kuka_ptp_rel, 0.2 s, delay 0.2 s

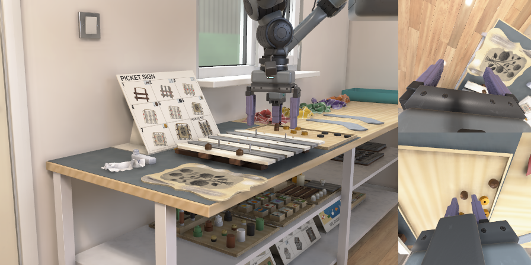R joints 61 78 -106 88 -46 -4 110, 324 -550 54, 0 0 -100, -18 -98 0, 33. L joints 93 68 -125 134 -65 -21 51, 278 305 182, 0 0 -100, 98 -18 0, 94. Torso joints 595. Base. Camera 195 1369 354, 24 -95 -19, -97 -24 0

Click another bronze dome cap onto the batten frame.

R: PTP_REL {A1 -1.02, A2 -1.29, A3 -0.61, A4 -1.17, A5 1.65, A6 -0.45, A7 -3.28}
